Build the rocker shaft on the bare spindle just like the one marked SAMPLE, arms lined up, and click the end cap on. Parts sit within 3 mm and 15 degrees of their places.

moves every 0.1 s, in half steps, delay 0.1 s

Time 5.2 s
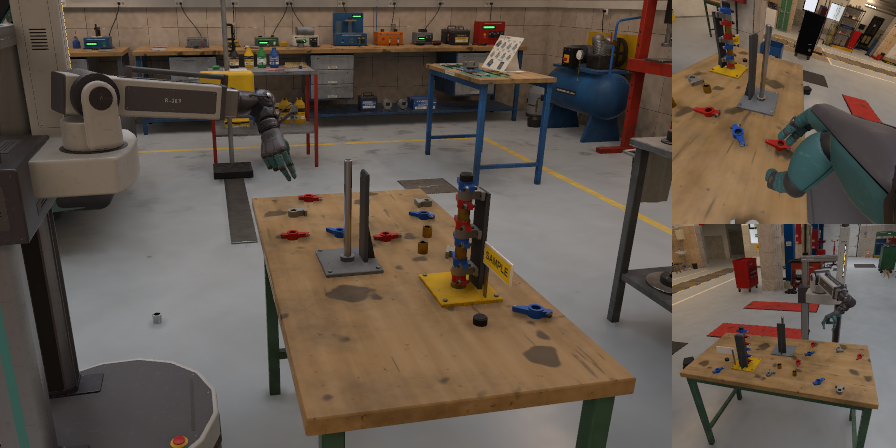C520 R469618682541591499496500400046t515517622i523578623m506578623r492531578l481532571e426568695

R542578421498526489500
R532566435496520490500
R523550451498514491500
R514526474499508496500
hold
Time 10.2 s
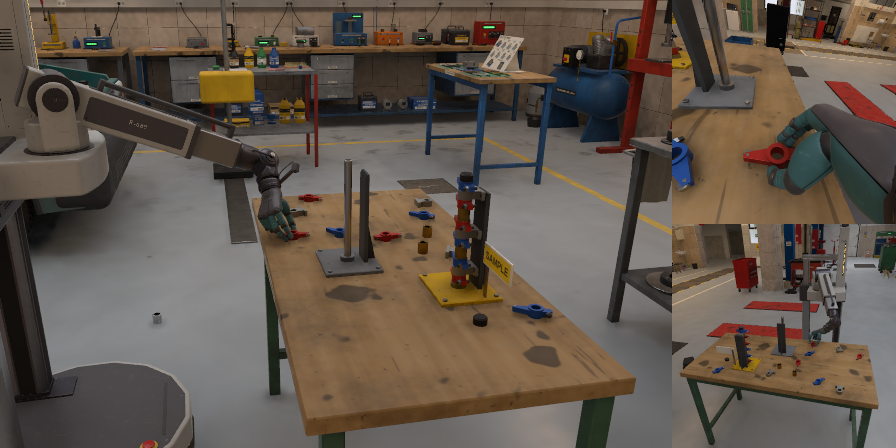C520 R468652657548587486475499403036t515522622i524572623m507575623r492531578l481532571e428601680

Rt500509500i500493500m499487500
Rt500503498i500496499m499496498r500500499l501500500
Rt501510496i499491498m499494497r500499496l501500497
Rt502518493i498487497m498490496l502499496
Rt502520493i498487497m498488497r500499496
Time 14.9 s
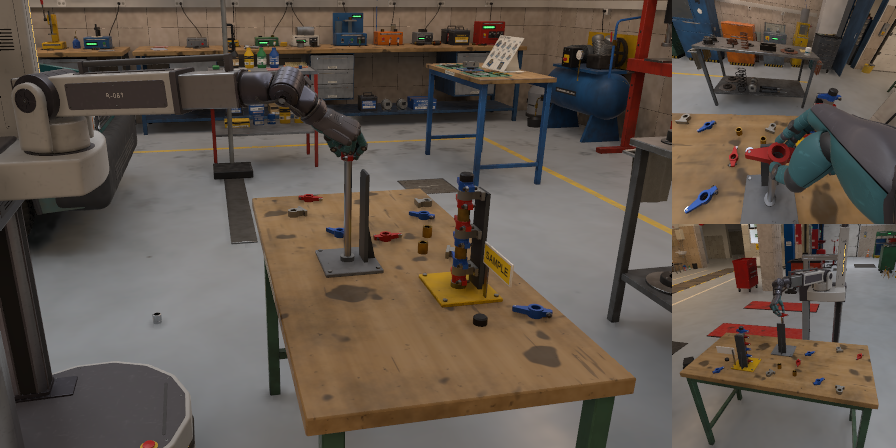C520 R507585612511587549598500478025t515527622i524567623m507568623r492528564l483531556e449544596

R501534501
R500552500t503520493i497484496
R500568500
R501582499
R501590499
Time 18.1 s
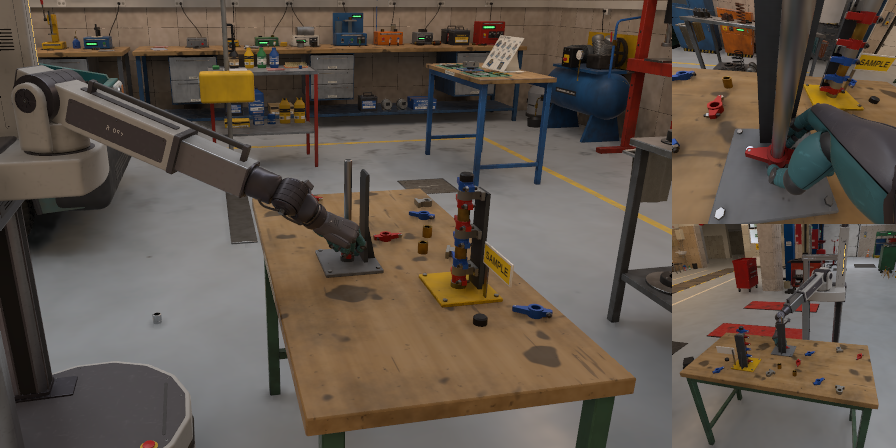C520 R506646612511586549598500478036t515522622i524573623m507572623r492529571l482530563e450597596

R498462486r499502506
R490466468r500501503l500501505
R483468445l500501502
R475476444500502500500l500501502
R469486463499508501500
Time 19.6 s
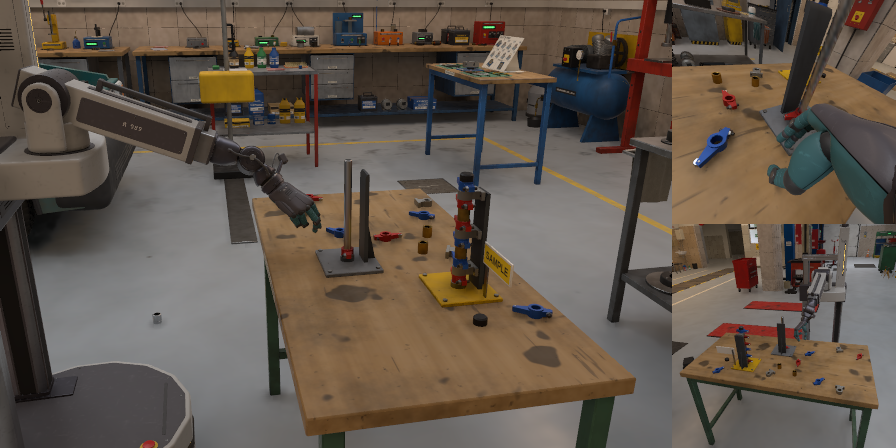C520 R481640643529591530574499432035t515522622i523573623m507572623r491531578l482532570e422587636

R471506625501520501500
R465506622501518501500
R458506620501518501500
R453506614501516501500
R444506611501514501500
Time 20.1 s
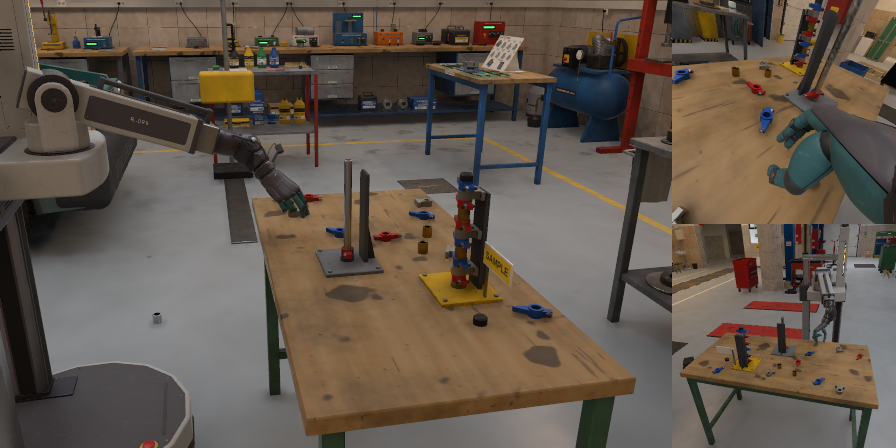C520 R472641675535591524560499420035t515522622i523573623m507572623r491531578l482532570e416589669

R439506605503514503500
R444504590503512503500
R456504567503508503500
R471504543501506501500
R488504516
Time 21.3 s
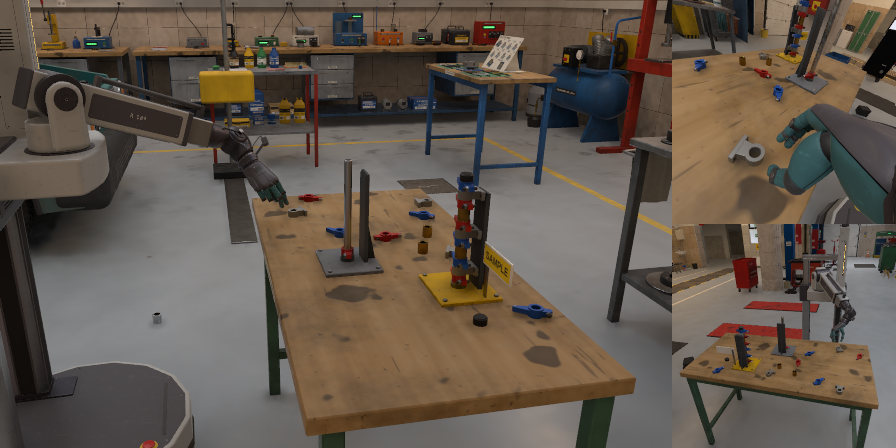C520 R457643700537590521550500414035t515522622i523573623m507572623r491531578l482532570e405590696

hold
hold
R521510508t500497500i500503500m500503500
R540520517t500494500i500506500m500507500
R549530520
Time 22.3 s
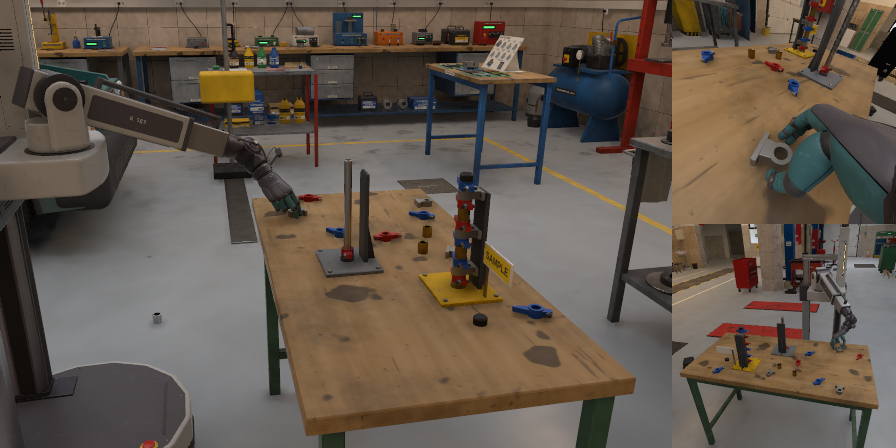C520 R467653704537591521551500414047t515516622i524578623m507579622r491531578l482532570e415599700

hold
Rm498500500
Rt500501500i500502499m498499500
Rt500505500i500499499m499495500
Rt500508500i500495500m499492501
Rt500510500i500491500m499489500
Rt500510500i500490500m499488500
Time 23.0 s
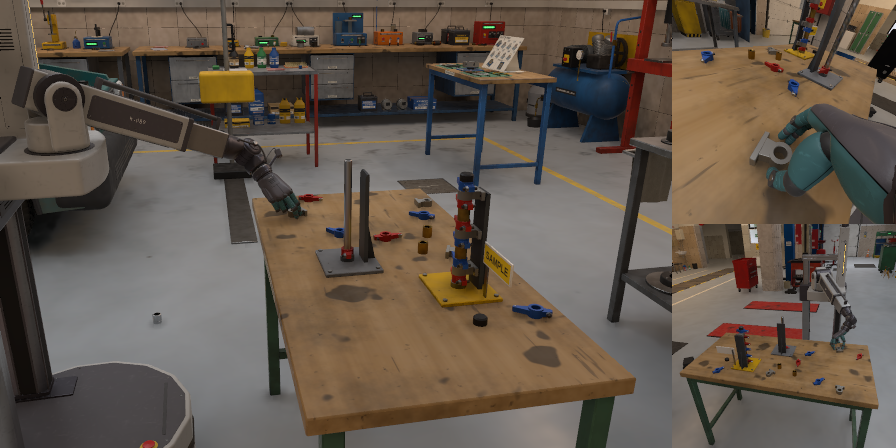C520 R467653704537591521551499414042t515520622i524577623m508578623r491531578l482532570e415599701

Rt500509500i500489500m499487500
Rt500501499i500499500m499498499
Rt501509497i499496499m499496498r500499497l501499498
Rt502517494i498492498m498493497r500499496l502499496
Rt502518494i499490498m498491497r500499496
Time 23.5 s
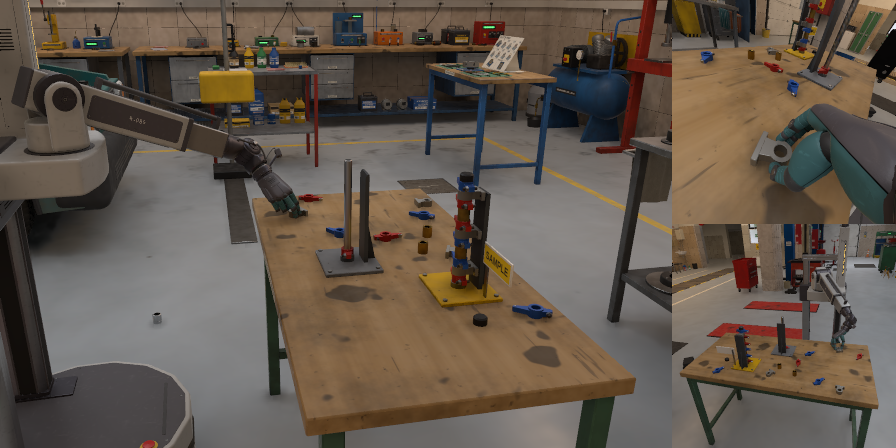C520 R467653704537591521551499414029t515527622i524570623m507572623r491531578l482532570e415599701

R503500500t502518494i499487498m499488497r500499496l502500496
R500480500r500499496l501499496
R501458499r500499496l501499496
R505442485t502513496i499492498m499494498r500499496l501499496
R508436468500504500500t502514495m499493498r500499496l501500496
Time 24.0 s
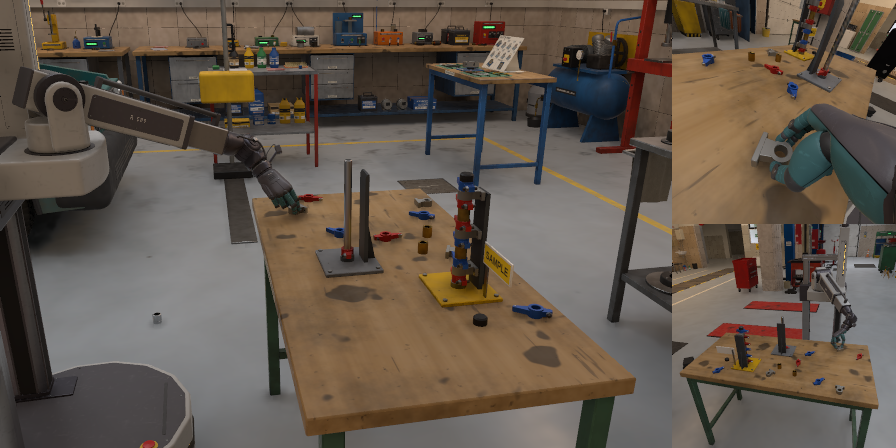C520 R467649705537591521551500414027t515528622i524569623m507570622r492529572l483531563e415596700

R514436441500506500500t503517494i498491498m499492498r500499496
R522438420500508500500t503519494i498490498m500491498r500499496l500500498
R527436405500510500500t503520493i498489498r500500496l500501498
R525434401500512500500m500491497
R526432398500512500500r500500497
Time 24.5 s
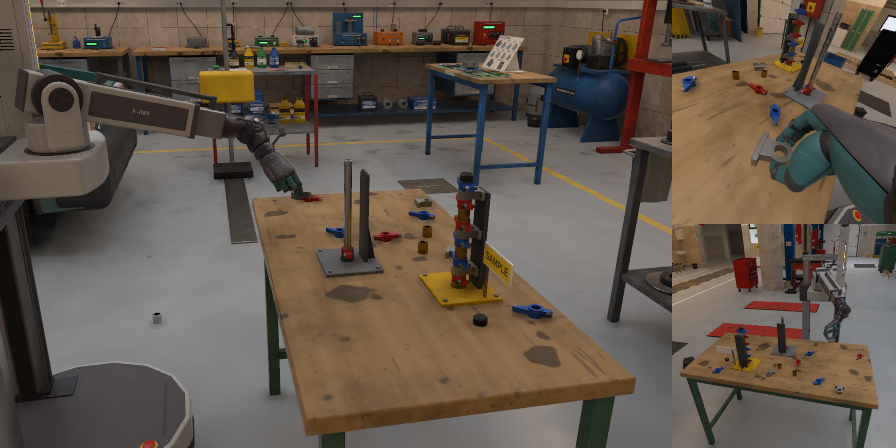C520 R471632688537591519546500411027t515528621i523569623m507570623r492528566l483530558e417581687

R527432396499510499500
R527434399499510499500
R527434399499512499500
R526432398499512499500
R526432398499512499500
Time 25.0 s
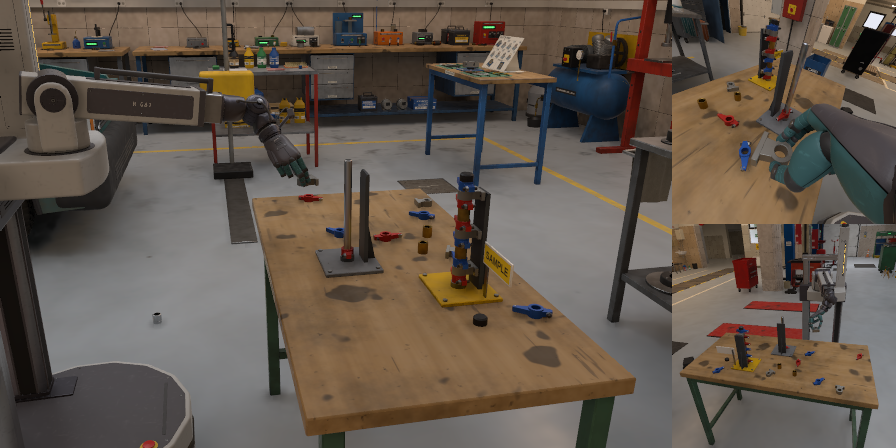C520 R477613661539591516537500407027t515528621i523569623m507570623r492528565l483531556e422566667

R527434399499512499500
R528432398499512499500
R527432399500510500500t501519493r500501498
R527432399499510499500
R527434402499512499500
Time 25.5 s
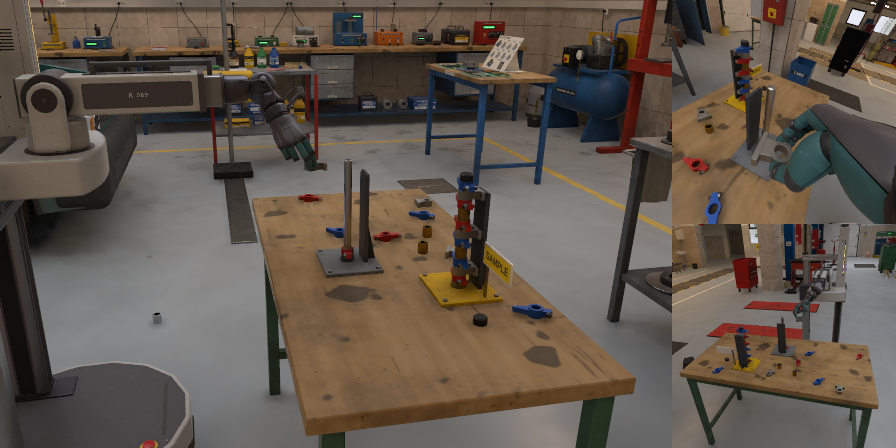C520 R484595633540591512527501404027t515528621i523569623m507570623r492528564l483531556e429551647

R525440409499510499500
R520450424499508499500
R517464444499506499500
R510480469
hold
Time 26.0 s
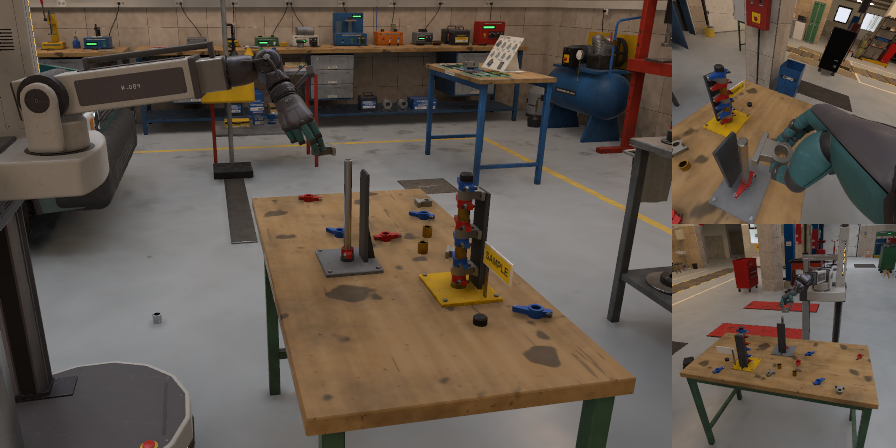C520 R489580611541591509520500402027t514528621i523569623m507570623r492529564l483531556e435539632

hold
R501500501500502500500
hold
hold
R524502505500504500500
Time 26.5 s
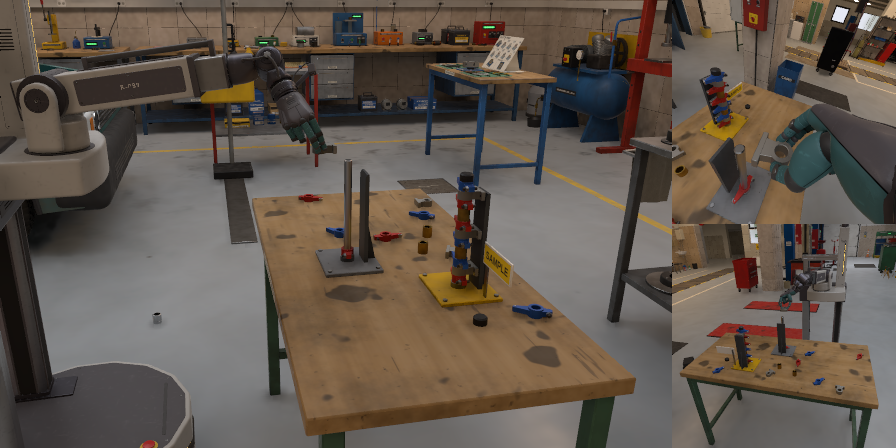C520 R489579610542591508518500402027t514528621i523569623m507570623r492529564l483531556e436538631

R548504511499506499500
R562506514500508497500
R562508514500510497500
R555512512501508499500
R544518509501506499500
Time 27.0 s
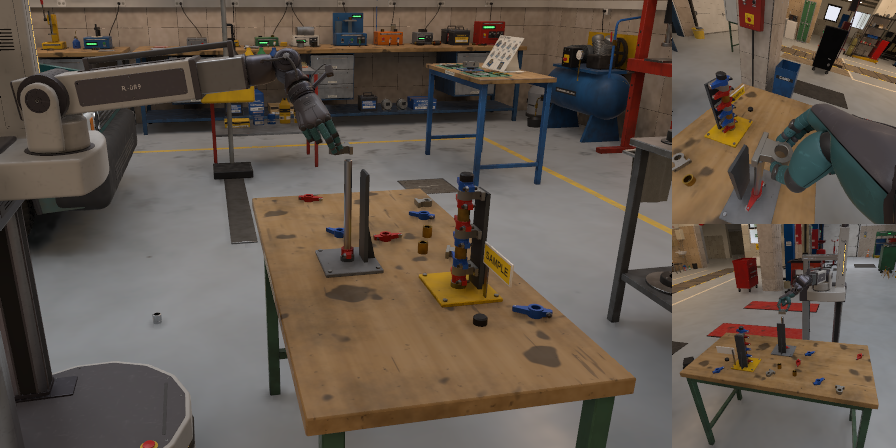C520 R501581613543590505512500401027t514528621i523569623m507570623r492529564l483531556e448540635

R525522504
R508524500
R501524499
R500526500
R501532499
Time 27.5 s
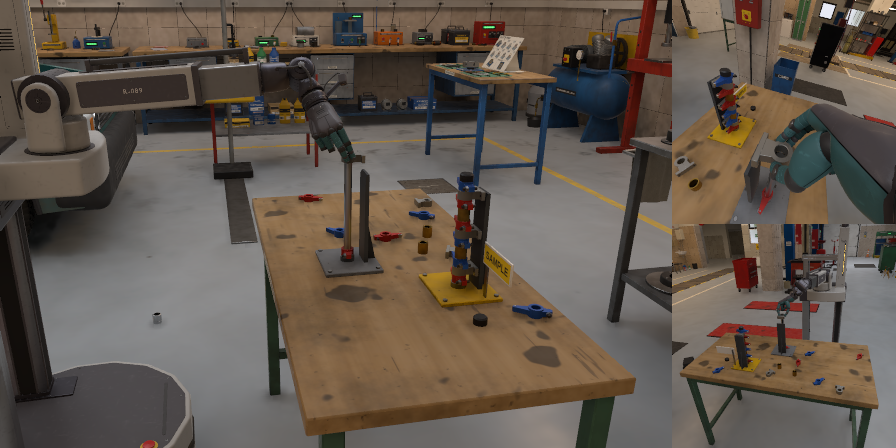C520 R507586614544590505510500400027t514528621i523569623m507570623r492529564l483531556e454544636

R501536499
R501536499
R501538499
R501550499
R501566499
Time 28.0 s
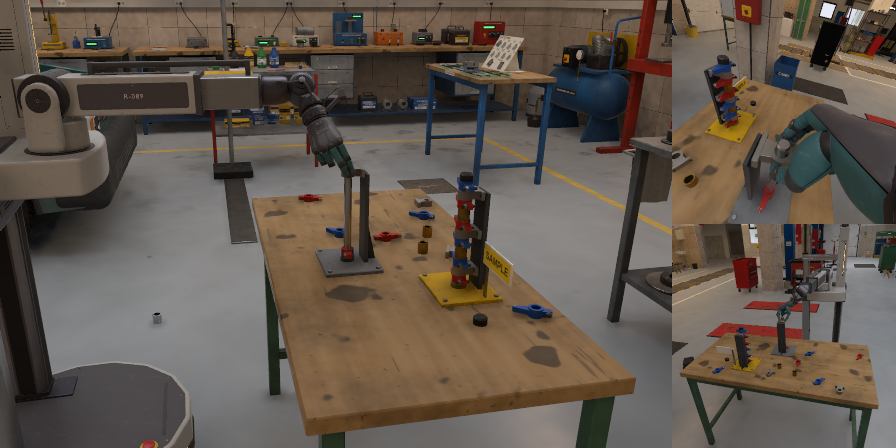C520 R507596614544590505510500400027t514527621i523568623m507570623r492529564l483531556e454552636

R501578499t504520494m500492498
R501586499
R501592499
R501592499
R501592499
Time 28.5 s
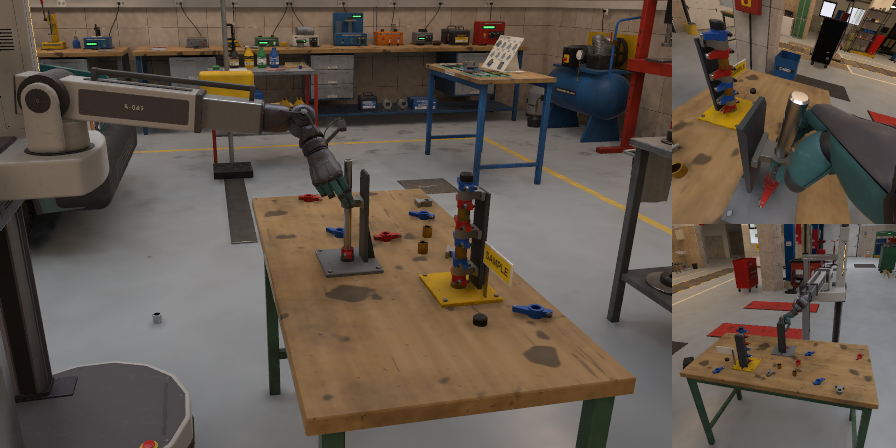C520 R507617614544590505510500401027t514527622i523568623m507570623r492529564l483531556e454570636

R501588499
R501578499
R501568499
R501548499
R501532499
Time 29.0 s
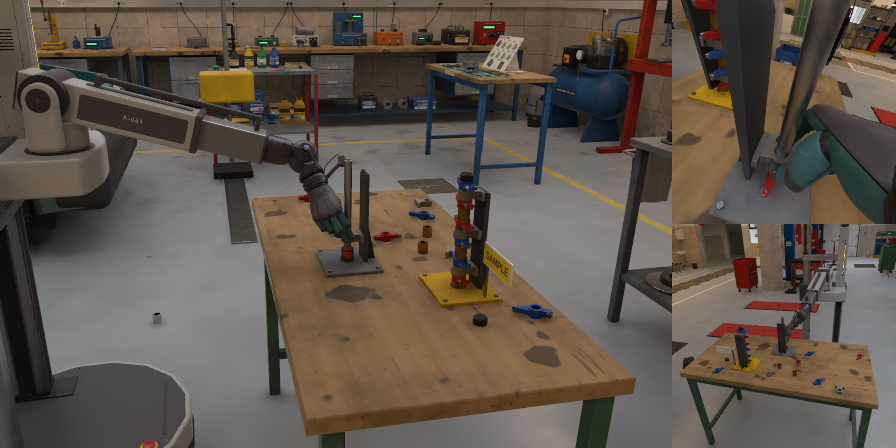C520 R507639614544590505510500401027t515527622i523568623m507569623r492529564l483531556e455588636

R501516499
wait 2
Rt501515495i499492498m499495498
Rt500505499i500497500m500498500r500500499
Rt500499500i500501500m500501500r500501500
Rr499500500
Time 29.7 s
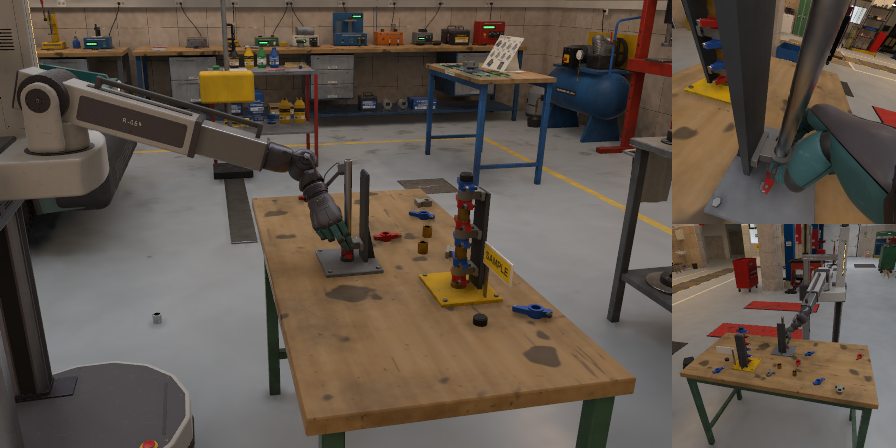C520 R507643614544590505510500401027t515527622i523568623m507570623r492529564l483531556e455592636

Ri500501500m500501500r500500499
Rt500499500i500501500m500502500r500500499
Rt500498500i500503500m500504500
Rt500496500i500504500m500505500
Rt500497500m500505500
hold
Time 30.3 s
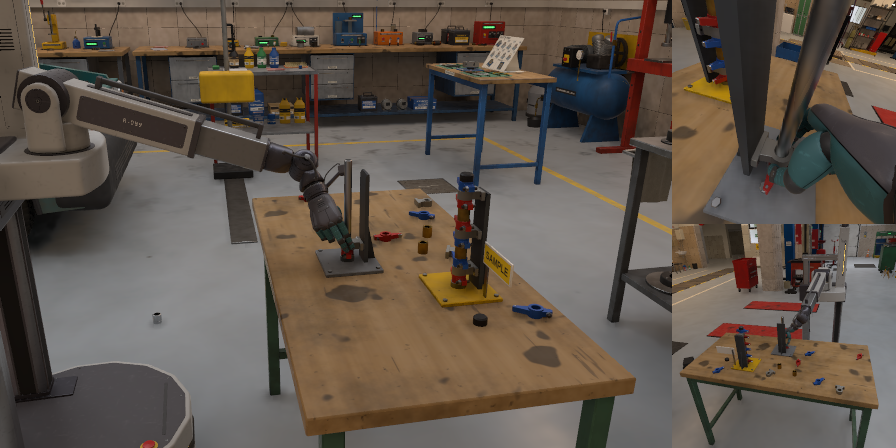C520 R507643614544590505510500401035t515523622i523572623m507573622r493529564l483531556e455592636

R501498499m500503501
R503484500
R500468500m500499500r500500503l500499504
R494462500m500497500r499501507l499500505
R483466499r499501505l500500506
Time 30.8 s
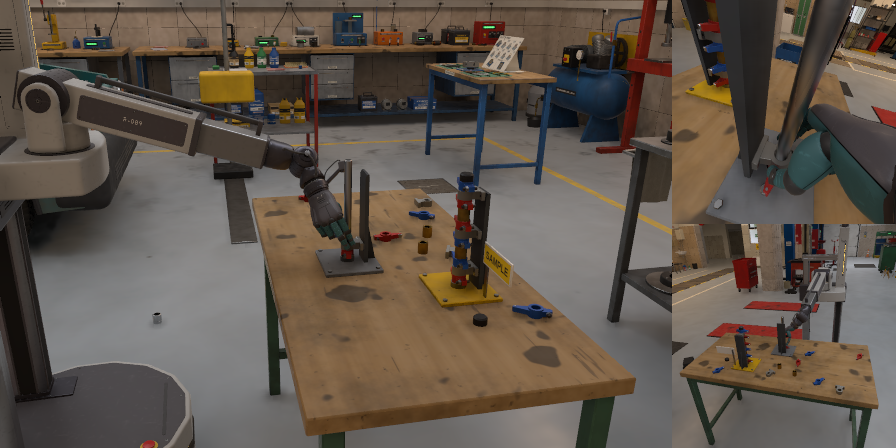C520 R507640614544590505510500401039t515521622i523574623m507577623r493529565l483531557e455589636

R462468500m499498500r499500503l500500506
R443472500r500501503l500501507
R440478506500494500500r500501503l500501505
R451484512500488500500r500501503l500502504
R475492526500476500500r499501503l500501502
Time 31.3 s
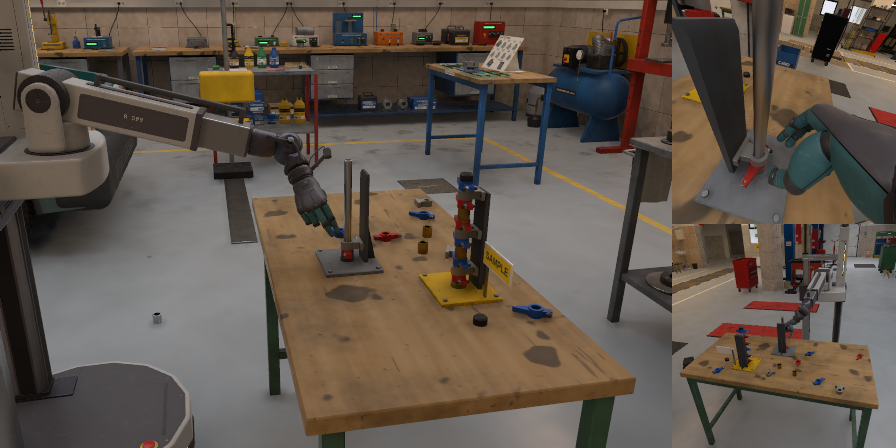C520 R496631614544590506512500401038t515521622i523574623m506574623r492530574l482531566e443582636

R494500538500464500500r500501503l500501502
R508506550499450499500r500500502
R514510560500440497500l500500502
R521512565501434499500
R527512565503432500500
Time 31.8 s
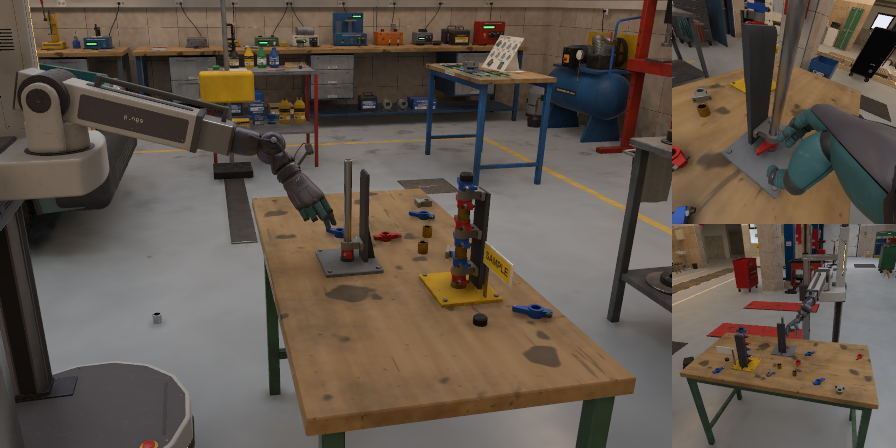C520 R494632626540590521547499412038t515521622i523574623m506574623r492531578l482532569e434582636

R531512561503432497500
R532510552503438497500
R528508542503450497500
R523506531503462497500
R515504516501480499500
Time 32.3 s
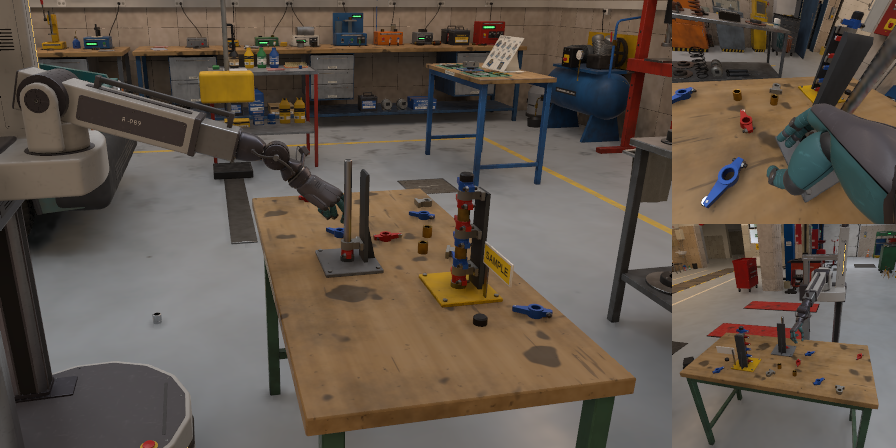C520 R500635642523589539587500450038t515521622i523574623m506574623r492531578l482532570e439584632

hold
R501502501501498501500
hold
hold
R501500499 B501500500
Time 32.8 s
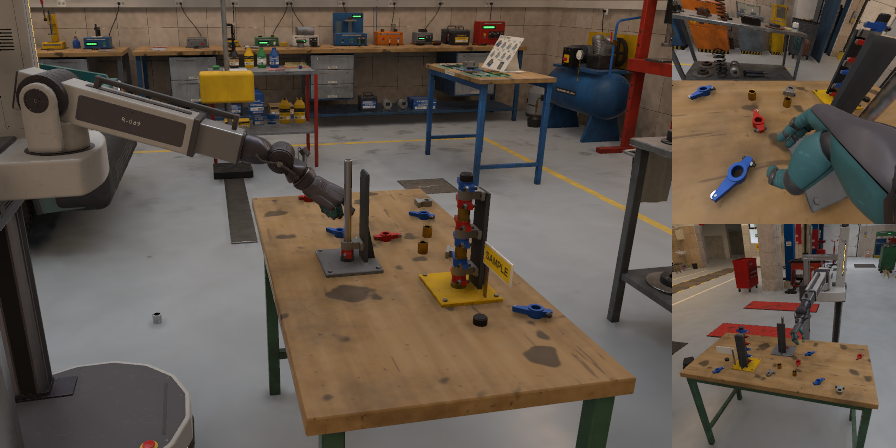C520 R501635644519589542591500459038t515521622i523574623m506574623r492531578l482532570e442585630

B507501500
B517502500
R504504502500500500500 B529503500
B541504500
B550506499
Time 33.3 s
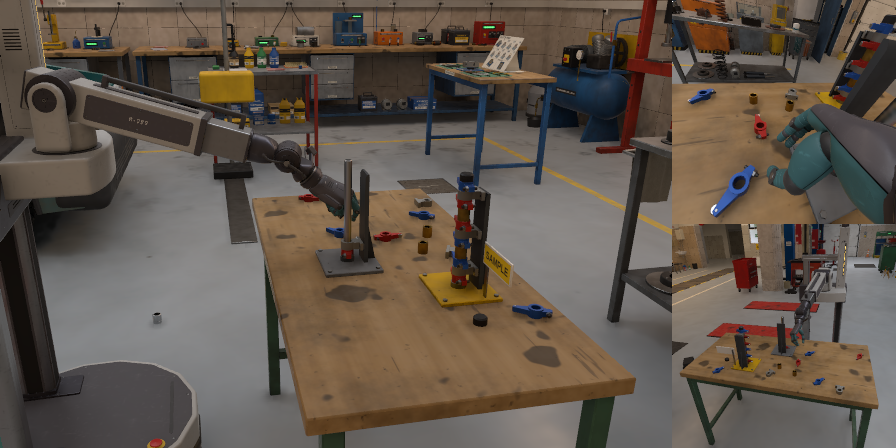C520 R508635646519589542591500458038t515521622i523574623m506574623r492531578l482532570e448585633

B557507499
B560507500
B562506500
R501500499 B560506500
B556506499
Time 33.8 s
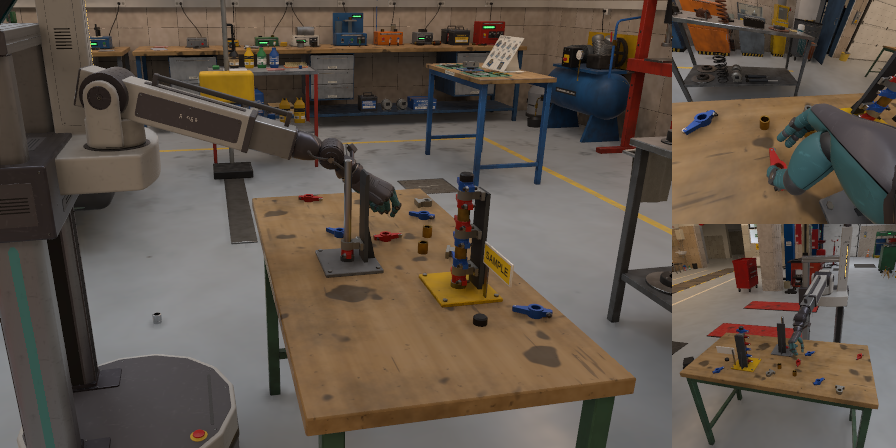C520 R536635656519589542591500458038t515521622i523574623m506574623r492531578l482532570e476585642

B549506499
B539504500
B527503500
B514502500
hold
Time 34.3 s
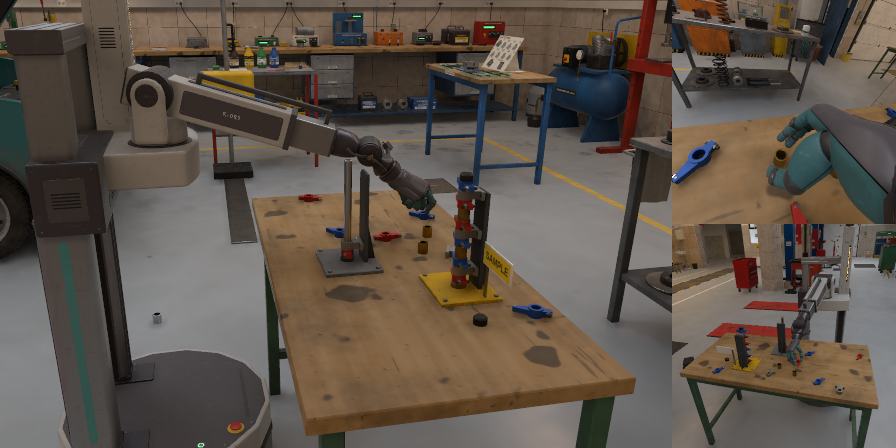C520 R559636664519589542591500458038t515521622i523574623m506574623r492531578l482532570e499585650

hold
hold
hold
R508504512500488500500
R517506525500476500500
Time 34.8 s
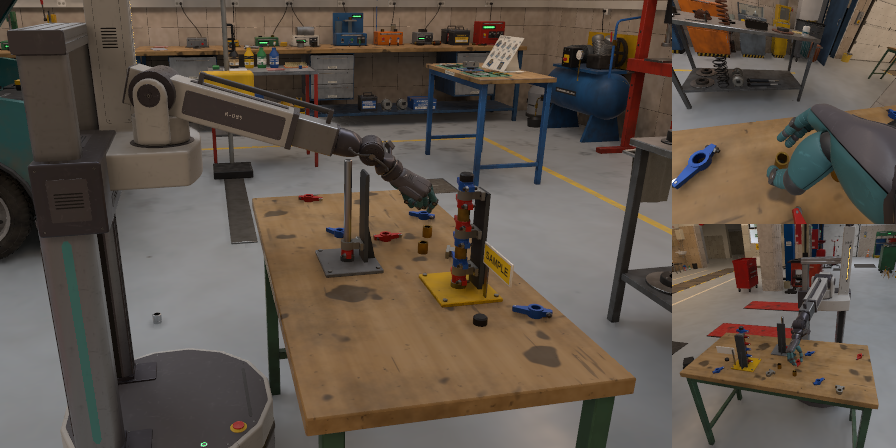C520 R560635664519589542591500458038t515521622i523574623m506574623r492531578l482532570e500585650

R525510536501462499500
R532512544503450500500
R538512550503440500500
R540512550503436500500
R540512550504436499500
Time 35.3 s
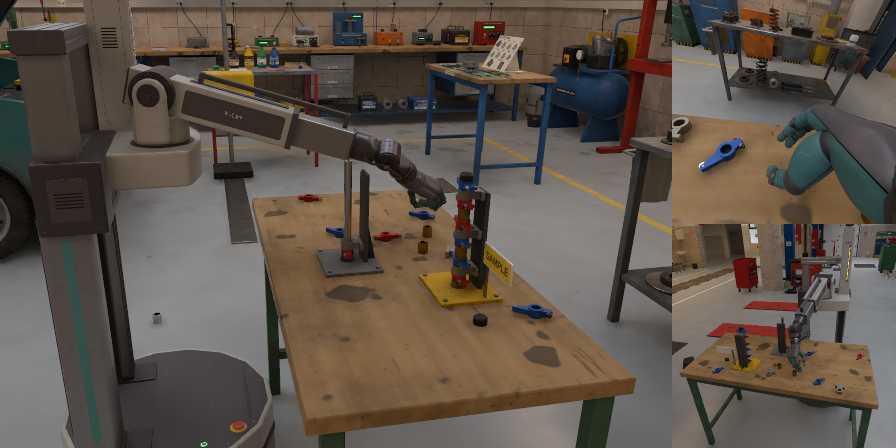C520 R565638674502588547600500495038t515521622i523574623m506574623r492531578l482532570e513588648

R539512551504436499500
R535512550506438500500
R529512544504442502500
R524508535503454500500
R519506526503466500500
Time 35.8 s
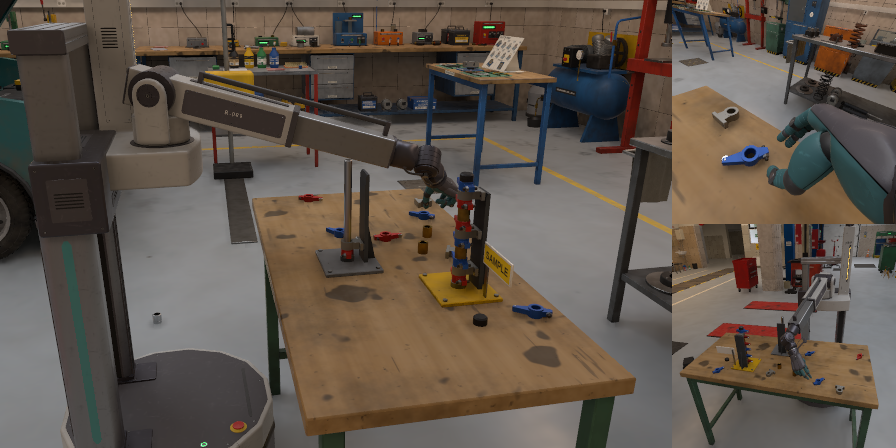C520 R574642687476587542587500549038t515521622i523574623m506574623r492531578l482532570e539593648

R509502513501480501500
hold
hold
R500500500
hold
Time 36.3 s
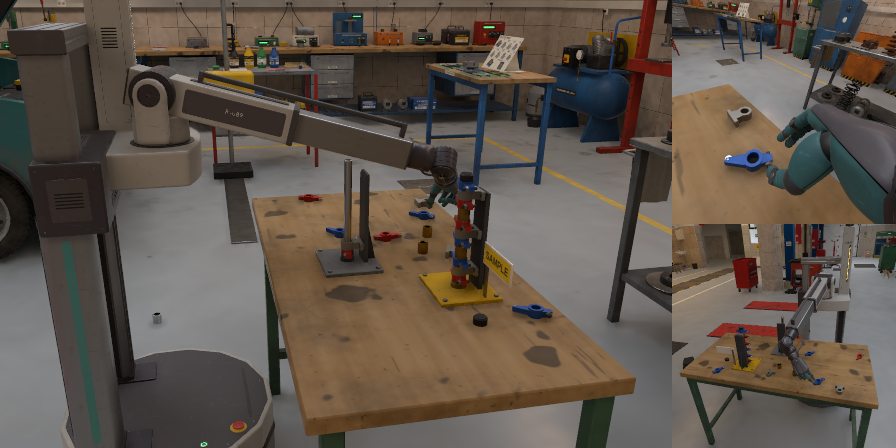C520 R576642691469587539578500563038t515521622i523574623m506574623r492531578l482532570e548594650

hold
R500500500
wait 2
R485510516t500497500i500503500m500503500
R469520531500498500500t500496500i500504500m500504500
R465532535500496500500
R472538529
R484540518
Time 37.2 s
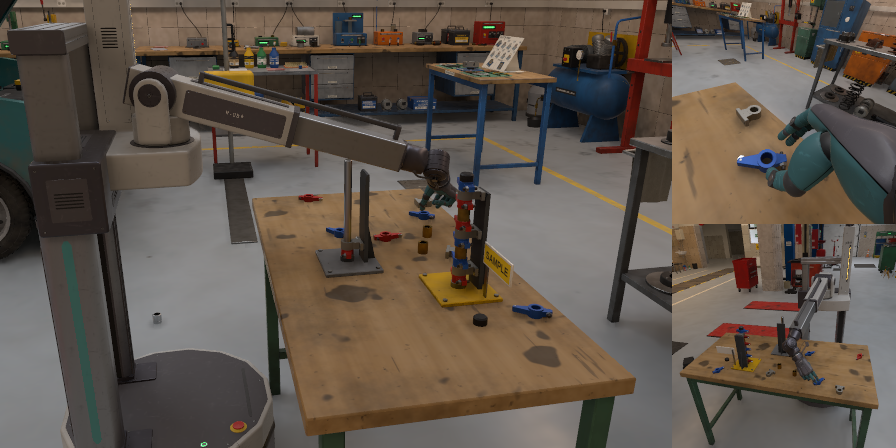C520 R570646696468587538577500564045t515518622i523577623m506578623r492531578l482532570e543597654

R494536505
R500522500
hold
hold
Rt500505500i500496500m500497500
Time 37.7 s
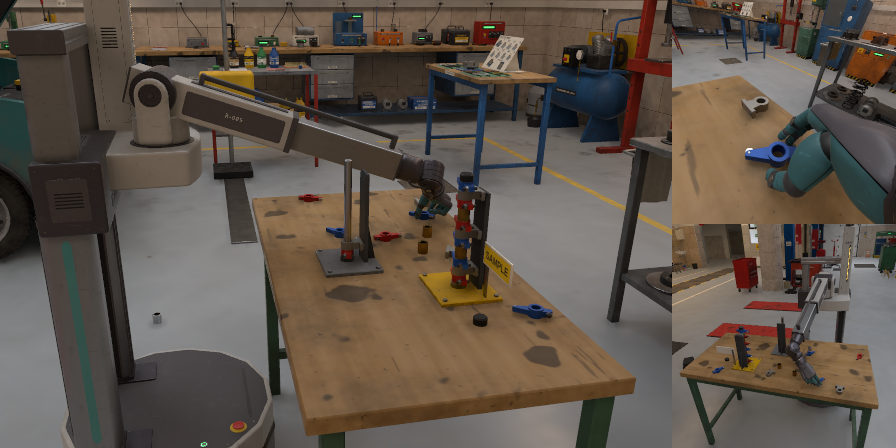C520 R568653698468587538577500564046t515517622i523578623m506578623r492531578l482532570e542603656

Rt500508500i500493500m500493500
Rt500511500i500490500m500490500
Rt500511500i500490500m499488500
Rt500505500m499488500
Rt500503498i500496499m499498499
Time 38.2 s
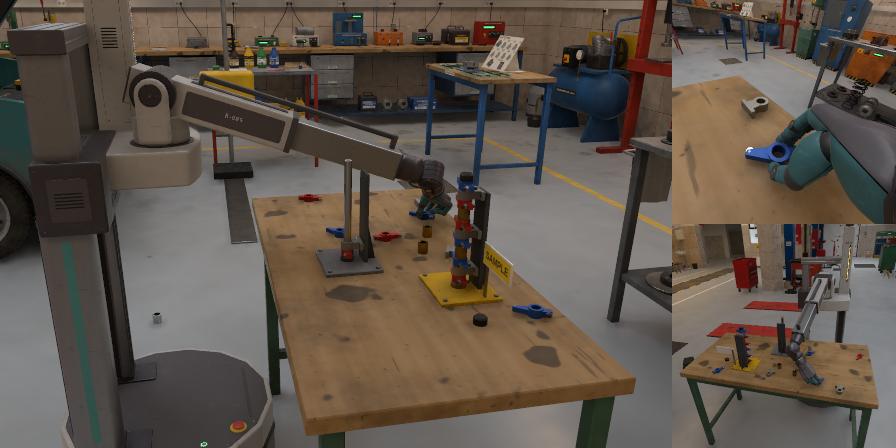C520 R568653698469587538577500564028t515527623i524569624m507570624r492531578l482532570e542603656

Rt501511496i499492498m499497498r500499497l501500498
Rt502520492i499489497m499494496r500499496l502499496
R501490499t502521492i499488497m499492497r500499496
R501466499i498487497m499491497r500499496l502499496
R498446491500502500500t502517495i498488498m500493498r500499496l501499496
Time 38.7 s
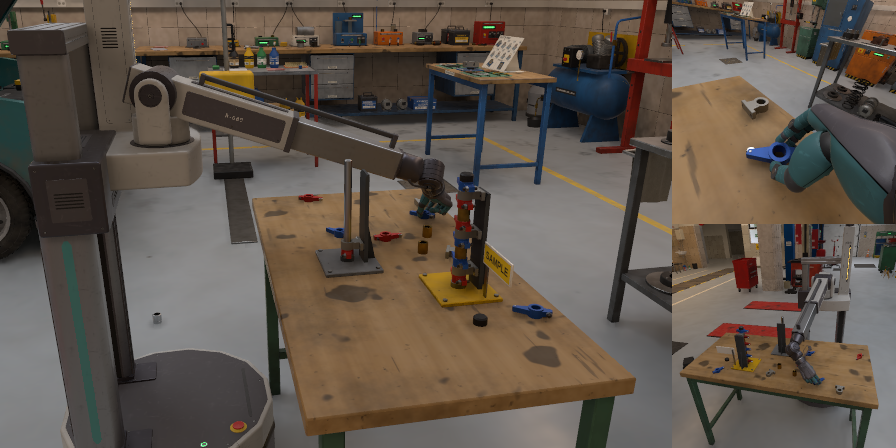C520 R568652698468587538577500564025t515528621i524568623m506569622r492530575l483531566e542603656

R491440478500504500500t502513496i499489498m500495499r500499496l501499496
R482440451500510500500t502516495m500494498r500499496l501500496
R472444422500518500500t503518494i499487497m499493498r500499496l501500497
R463444401500522500500t503520493i498486497m499492498r500499496l500500497
R459444391500524500500r500499496
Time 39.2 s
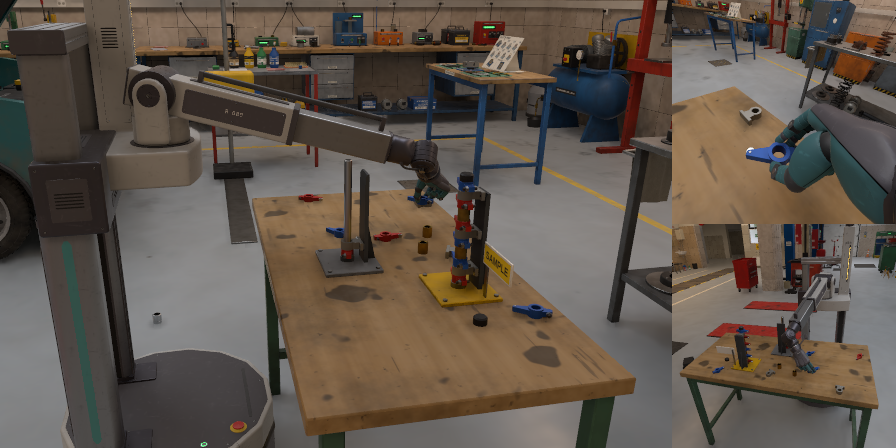C520 R564636686473587541583500556025t515528621i524567623m507569622r492528569l484530560e534589648

R461442389499522501500r500500496l500501498
R461444389499522501500
R461444387499524501500
R459444388499524501500r500501497
R459444388500524500500
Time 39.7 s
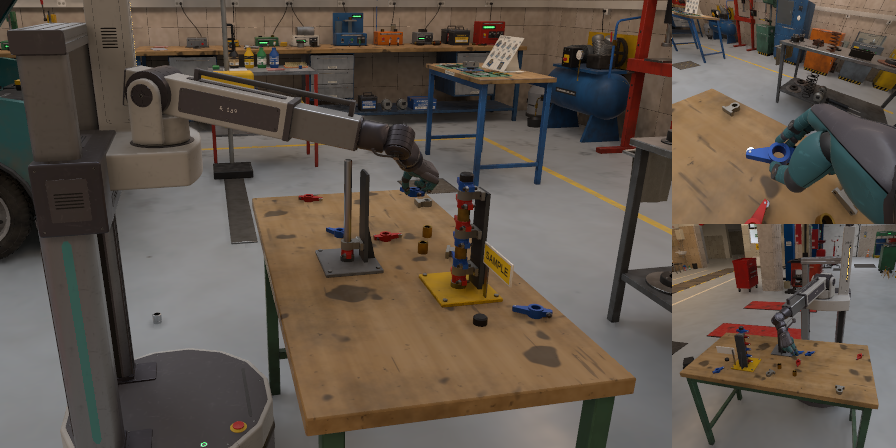C520 R553621656483587546593500536025t515528621i524567623m506568623r492528565l483531557e515576626

R461446389500522500500
R461446389499522501500
R462446388499522501500
R462446388501522501500
R462448388501524501500
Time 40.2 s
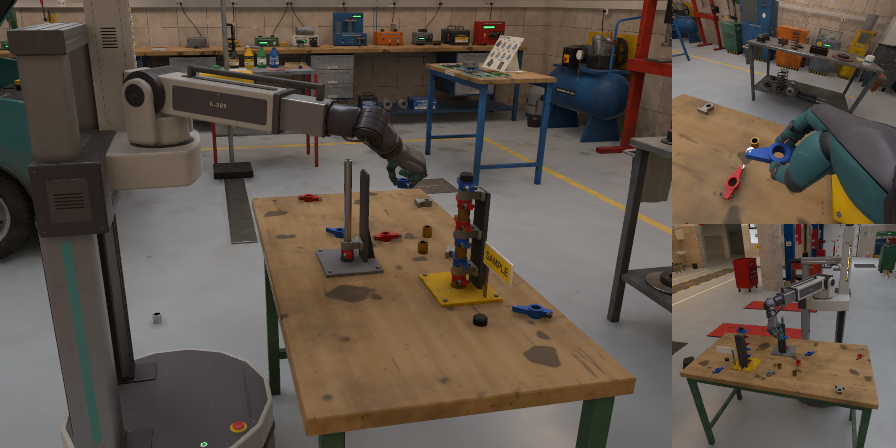C520 R542606626493587548599499515025t515528621i524567623m506568623r492529564l483531556e497563606

R462446388499524501500
R461446387499524501500
R461448387501522501500
R462448388501522501500
R464448389500522500500
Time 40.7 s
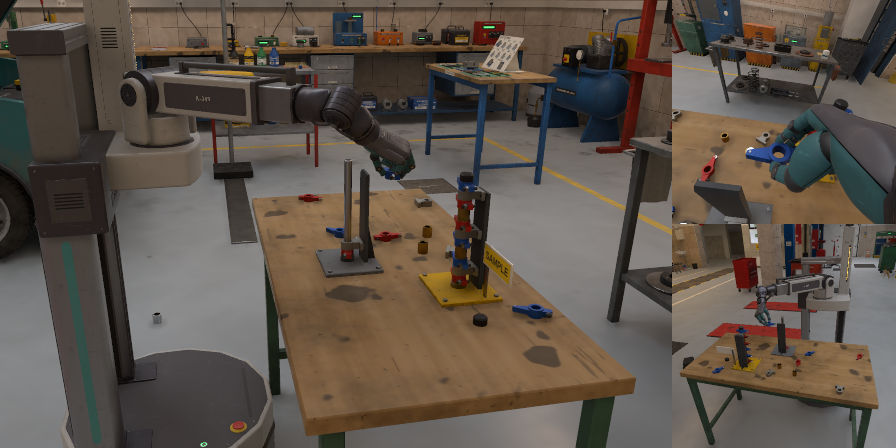C520 R531592597504587550600500493025t515528621i524567623m506568623r492529564l483531556e482551586

R464448389500524500500
R469456404500520500500
R476466424499516501500
R486478453499510501500
R495492480
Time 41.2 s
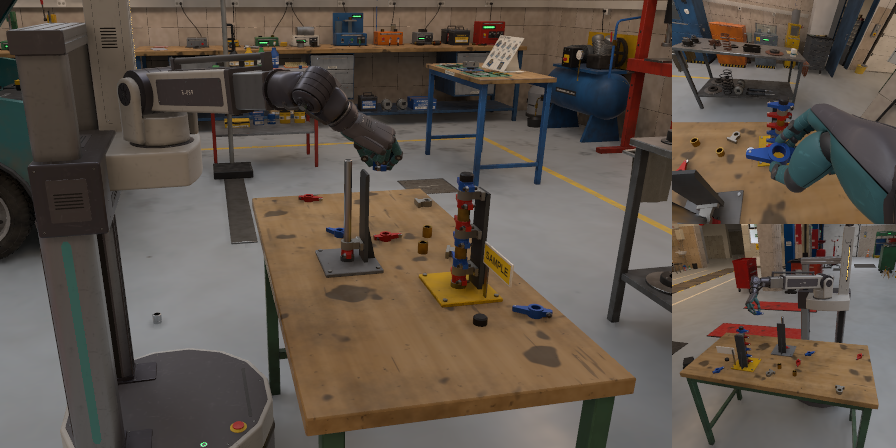C520 R523580572513587548597500475025t515528621i524567623m506568623r492529564l483531556e471541569

Rt504520493
hold
hold
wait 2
R504498502
hold
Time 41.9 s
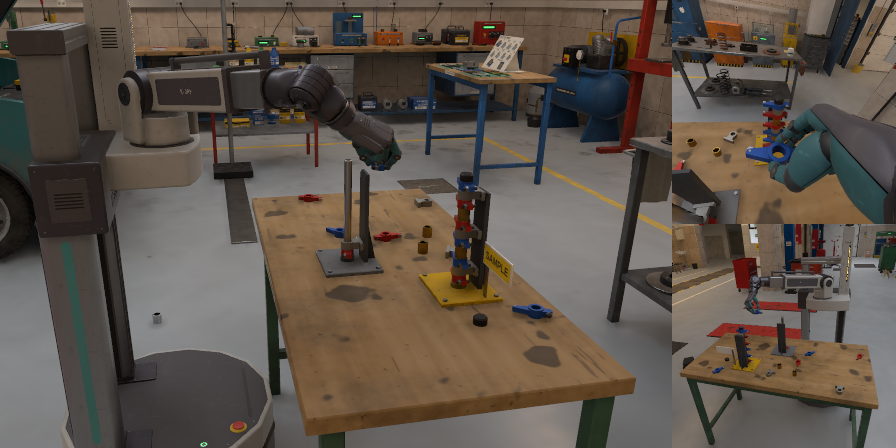C520 R522580571513587548597500475025t516528622i524567623m506568623r492529564l483531556e470540567

hold
hold
B499503500
B496510500
Rt502520493i498485496 B491521500
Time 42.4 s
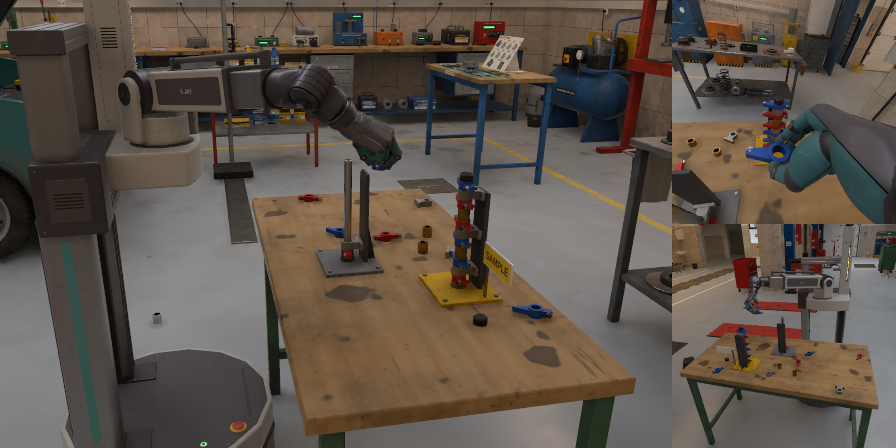C520 R522580571513587548597500475025t516528622i524567623m506568623r492529564l483531556e470540568

R498496507500500500500 B486532500
B482540500
B479545500
B478548500
B478548500
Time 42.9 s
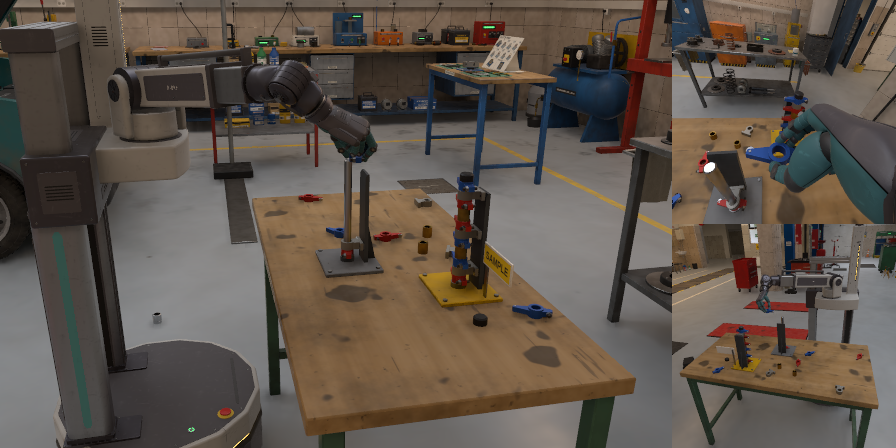C520 R509580589513587548597500475025t515527622i524567623m506568623r492529564l483531556e459540583

R501500501 B480544500
B483538500
B487529500
B492519500
hold
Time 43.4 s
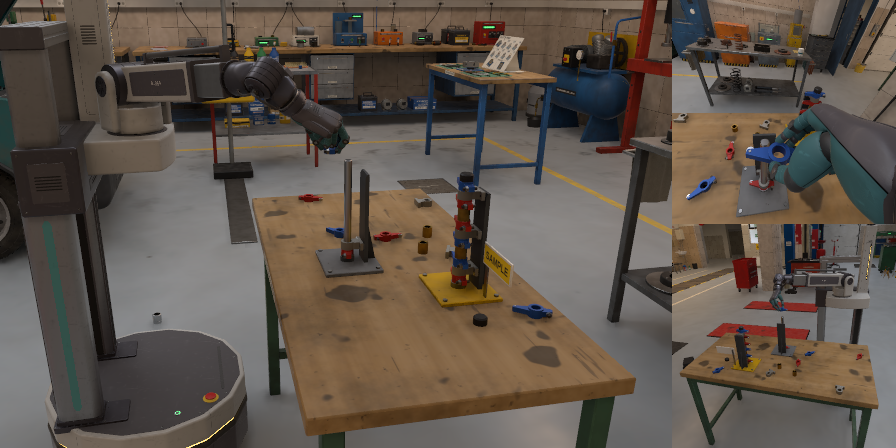C520 R496579606513587548597500475025t515527622i524567623m506568623r492529564l483531556e445540602

hold
hold
hold
hold
hold
